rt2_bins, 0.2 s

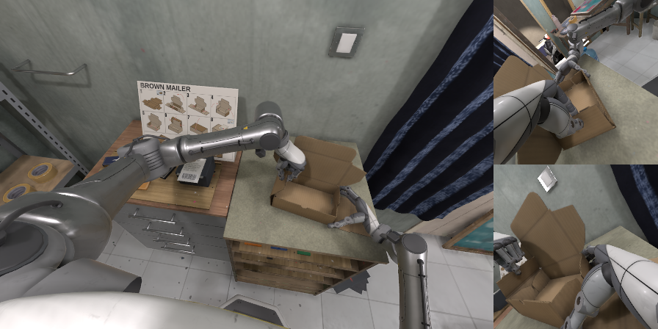R 537 -183 900, 7 95 -30, 99 -3 13, 104, tips 8 -19 129, 26 131 122, 7 129 125, -11 126 124. L 550 0 988, 0 14 -99, -1 99 14, 0, tips 18 -44 134, 18 -59 136, 7 -49 68, -11 -47 60. Base. Head 15 50. Camera 128 20 1540, 62 17 -77, 26 -97 0

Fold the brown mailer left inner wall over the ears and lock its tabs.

0 128 127 128 128 128 128 0 128 128 128 128 129 128 128 128 128 128 128 128 129 133 126 122 127 128 255 128 136 131 127 120 131 128 128 128 128 129 128 128 128 128 128 128
